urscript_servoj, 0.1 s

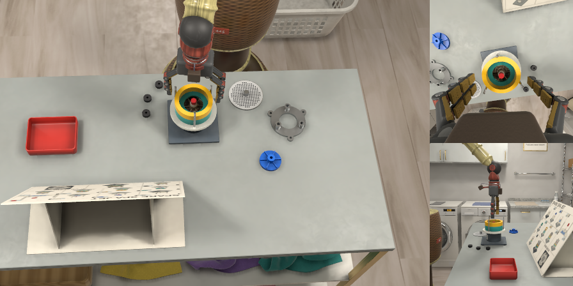R joints 3 11 32 93 0 45 -8, 578 -31 165, 0 0 -100, 9 -100 0, 121. Torso joints 260. Base. Camera 1419 79 1522, -46 -2 -89, -14 99 5
servoj([0.0572, 0.1891, 0.5520, 1.6176, -0.0026, 0.7796, -0.1417])
rq_move(21)
set_torso([0.260])
set_base([0.000, 0.000, 0.0000])

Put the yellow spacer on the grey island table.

servoj([0.0573, 0.2160, 0.5719, 1.6134, -0.0027, 0.7380, -0.1415])
set_base([0.000, 0.000, 0.0001])
